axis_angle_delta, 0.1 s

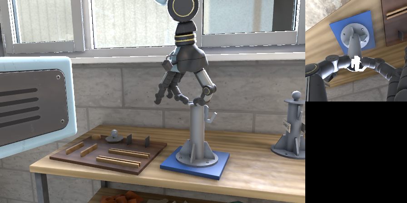R 672 7 202, 18 -1 -98, 17 99 2, 22, tips 0 -24 158, 30 113 167, 0 21 160, -30 113 166. Camera 28 -321 340, 79 58 -18, 59 -81 -2

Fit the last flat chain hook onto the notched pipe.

position: 0.0 0.0 0.0; gripper: 2.4; thumb: 0.0 -0.1 0.0; index: 0.0 1.0 -0.8; middle: 0.0 0.1 0.0; ring: 0.0 1.0 -0.8
